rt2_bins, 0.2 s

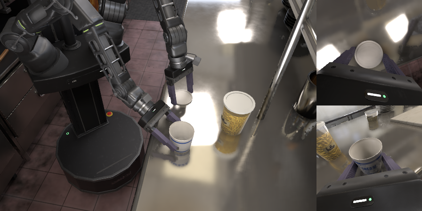R 686 106 33, 85 31 -42, 34 -94 0, 76. L 508 258 17, 21 4 -98, 18 -98 0, 90. Camera 1074 -244 728, -58 39 -72, 56 83 -1

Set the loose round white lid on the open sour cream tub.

0 128 128 128 128 128 128 83 129 127 131 128 128 128 52
